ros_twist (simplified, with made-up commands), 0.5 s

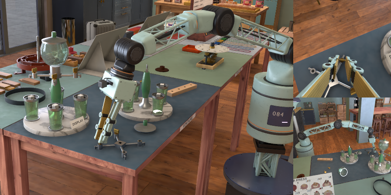R 877 -835 54, 19 -25 -95, -78 -62 0, 23. Camera 2210 -547 738, -93 -9 -36, -11 99 5

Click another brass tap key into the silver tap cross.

twist: {linear: {x: -0.004, y: -0.004, z: 0.001}, angular: {x: 0.00, y: 0.00, z: 0.67}}
gripper: {position: 0.018}
